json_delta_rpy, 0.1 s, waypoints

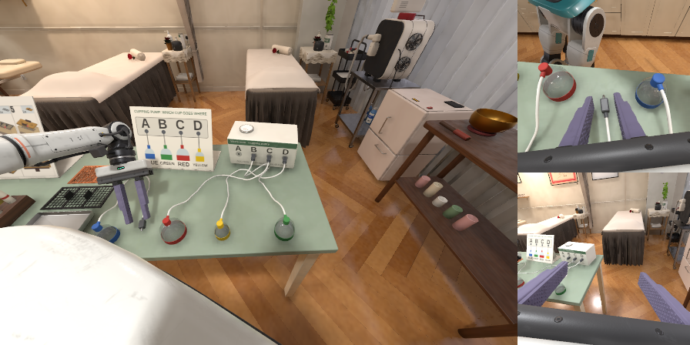R 343 -374 1155, 70 66 -28, 62 -75 -23, 128. L 233 486 819, -50 -49 -71, -70 71 0, 37. Base. Head 26 45. Camera 143 36 1284, 64 31 -70, 44 -90 0

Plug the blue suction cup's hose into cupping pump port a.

{"right": {"position": {"x": 0.3, "y": -0.1, "z": 0.1}}, "left": {"position": {"x": -0.2, "y": 0.1, "z": -15.4}, "rotation": {"roll": 0.3, "pitch": -0.2, "yaw": -0.4}}, "base": {"forward": -0.4, "left": 0.0, "turn_left": 0.0}, "head": {"pan": -0.1, "tilt": 0.0}}
